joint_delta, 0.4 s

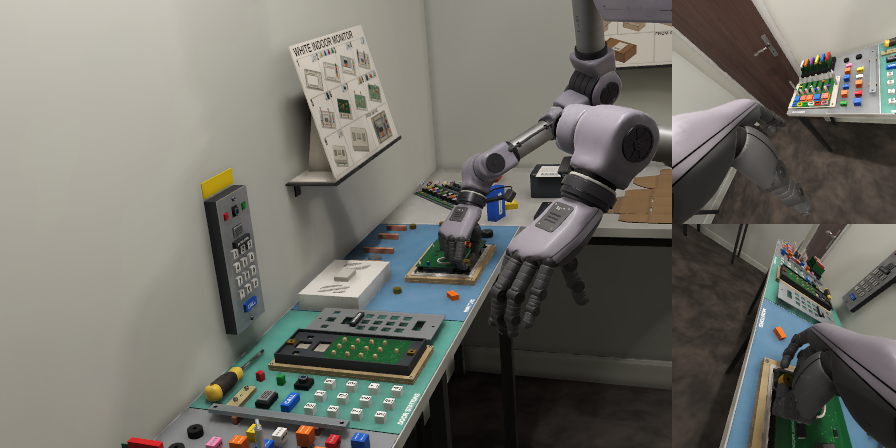R joints -25 16 96 40 -39 -40, 288 -312 31, 0 0 -100, 89 46 0, 11, tips 14 28 109, 22 63 110, 5 43 75, -11 40 66, -27 38 59. L joints 22 23 85 23 -71 -2, 592 424 282, 0 0 -100, -100 0 0, 96, tips 15 12 123, 26 -105 124, 5 -106 125, -16 -106 122, -40 -102 103. Torso joints 734. Base. Camera 1113 1197 706, -31 -90 -30, -93 36 -11

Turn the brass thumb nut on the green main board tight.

R481523504527517495497t502503499i500500500m500500499r500500500l500500499 L502499498500500499500 B500500500
